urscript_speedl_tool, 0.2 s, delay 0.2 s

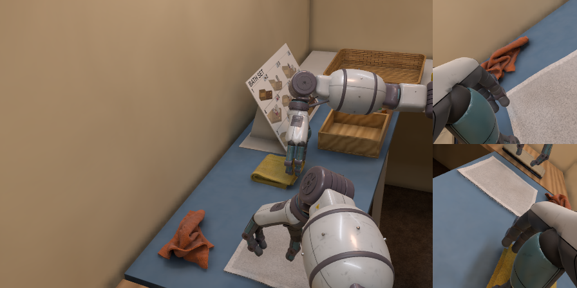R 199 834 1267, -1 100 -2, -39 -2 -92, 70, tips 21 13 153, 30 103 155, 6 103 155. L 77 789 833, -2 100 1, 89 2 -46, 52, tips 21 -22 153, 30 -94 155, 6 -95 154. Camera 1693, -4 50 86, 100 8 0

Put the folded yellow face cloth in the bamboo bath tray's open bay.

speedl(in_tool([0.000, -0.001, 0.014, 0.00, 0.00, 0.00]), a=5) # right
rq_move(106) # right
set_thumb([0.000, 0.000, 0.000]) # right
set_index([0.000, 0.000, 0.000]) # right
set_middle([0.000, 0.000, 0.000]) # right
speedl(in_tool([0.000, 0.000, 0.000, 0.00, 0.00, 0.00]), a=5) # left
rq_move(143) # left
set_thumb([0.000, 0.000, 0.000]) # left
set_index([0.000, 0.000, 0.000]) # left
set_middle([0.000, 0.000, 0.000]) # left
